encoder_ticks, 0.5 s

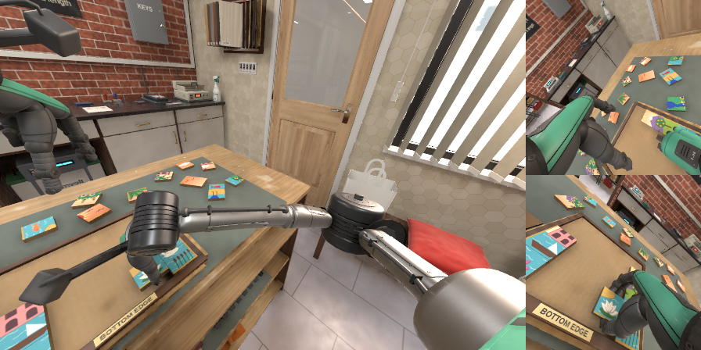R joints 82 21 -76 114 45 -84 58, 447 89 36, -1 0 -100, 87 49 -1, 52, tips 15 14 125, 24 80 126, 6 80 125, -10 43 56, -22 41 52. L joints 117 51 -74 112 77 -95 58, 513 156 250, -1 0 -100, -100 -1 1, 91, tips 15 7 124, 24 -97 127, 7 -102 125, -10 -40 66, -21 -39 60. Torso joints 187. Base. Camera 175 -33 406, 79 -34 -52, -36 -93 7
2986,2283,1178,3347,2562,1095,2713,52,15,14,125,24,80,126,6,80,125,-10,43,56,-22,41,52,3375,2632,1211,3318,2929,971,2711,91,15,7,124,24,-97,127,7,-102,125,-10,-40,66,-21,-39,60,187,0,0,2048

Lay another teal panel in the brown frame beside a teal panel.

2995,2271,1188,3316,2609,1083,2678,55,16,12,125,24,81,126,7,81,125,-10,43,56,-21,41,52,3375,2632,1211,3317,2929,971,2710,92,15,7,124,23,-102,125,6,-101,125,-10,-40,66,-21,-39,60,187,0,0,2048
